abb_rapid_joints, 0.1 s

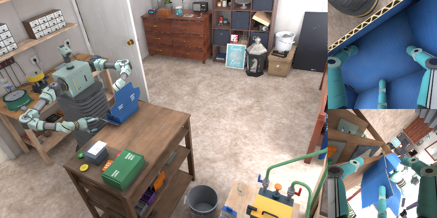R joints 74 77 -91 109 -47 52 65, 430 -236 894, 16 88 -45, -23 48 85, 91, tips 0 -54 147, 47 27 146, -46 26 146. L joints 94 13 -99 85 -115 98 128, 525 17 856, 1 -1 -100, 5 100 -1, 114, tips 0 65 146, 57 -33 146, -55 -32 147. Torso joints 281. Base. Camera 1804 -1106 2053, -49 63 -60, 84 53 -13
T_ROB_R: MoveAbsJ [74.5,76.5,-91.1,109.0,-46.8,52.0,65.1], vmax, fine, tool0;
T_ROB_R: g_MoveTo 91.2;
T_ROB_R: Set_thumb [0.0,-54.0,146.9];
T_ROB_R: Set_index [46.8,26.9,146.4];
T_ROB_R: Set_middle [-46.0,26.0,146.0];
T_ROB_L: MoveAbsJ [94.1,13.4,-98.7,84.7,-115.5,98.2,128.0], vmax, fine, tool0;
T_ROB_L: g_MoveTo 113.8;
T_ROB_L: Set_thumb [0.0,65.4,145.9];
T_ROB_L: Set_index [57.0,-32.6,145.8];
T_ROB_L: Set_middle [-55.2,-31.6,146.5];
Set_torso [281.1];
Set_base [0.0,0.0,0.0];

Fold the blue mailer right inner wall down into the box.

T_ROB_R: MoveAbsJ [83.5,70.5,-92.7,105.3,-56.3,62.3,79.9], vmax, fine, tool0;
T_ROB_R: g_MoveTo 92.6;
T_ROB_R: Set_thumb [0.0,-54.2,147.1];
T_ROB_R: Set_index [47.2,26.3,146.4];
T_ROB_R: Set_middle [-47.2,27.7,146.0];
T_ROB_L: MoveAbsJ [93.4,13.3,-99.3,84.8,-116.1,97.7,128.4], vmax, fine, tool0;
T_ROB_L: g_MoveTo 113.2;
T_ROB_L: Set_thumb [0.0,64.5,145.9];
T_ROB_L: Set_index [55.9,-32.2,146.4];
T_ROB_L: Set_middle [-56.1,-32.2,146.9];
